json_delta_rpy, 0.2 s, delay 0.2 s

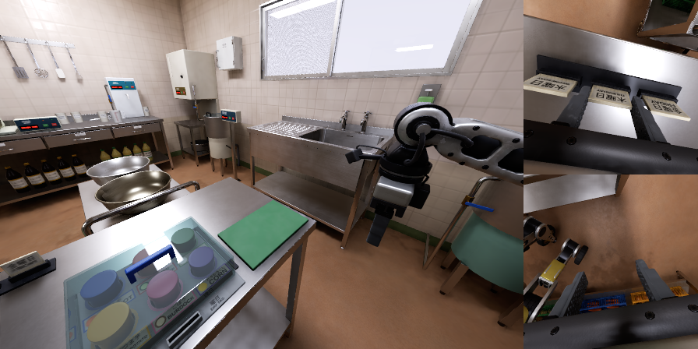R 389 -265 172, 0 0 -100, 71 -70 0, 69. L 402 619 55, 0 0 -100, 68 -74 0, 57. Base. Camera 131 -6 432, 89 -6 -45, -7 -100 0

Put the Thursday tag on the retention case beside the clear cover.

{"left": {"position": {"x": 0.2, "y": 0.0, "z": 5.7}, "grip": 0.44}}
